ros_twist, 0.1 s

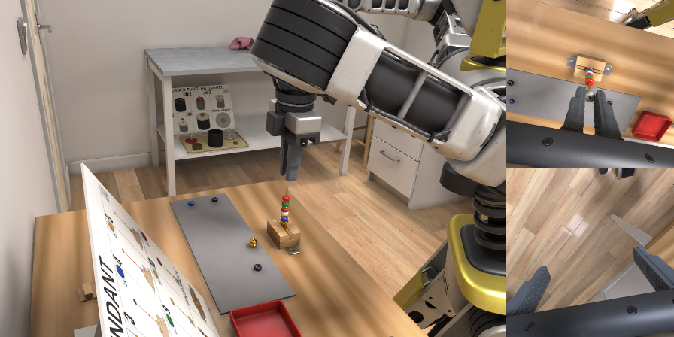R 308 -348 207, 0 0 -100, 0 100 0, 110. L 346 54 150, 1 1 -100, -61 79 1, 13. Base. Camera 230 778 506, 22 -87 -44, -96 -26 4

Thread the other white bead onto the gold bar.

right_twist: {linear: {x: 0.000, y: 0.000, z: 0.000}, angular: {x: 0.00, y: 0.00, z: 0.00}}
right_gripper: {position: 0.110}
left_twist: {linear: {x: 0.003, y: -0.001, z: -0.034}, angular: {x: 0.00, y: 0.00, z: 0.00}}
left_gripper: {position: 0.000}
cmd_vel: {linear: {x: 0.000, y: 0.000}, angular: {z: 0.00}}
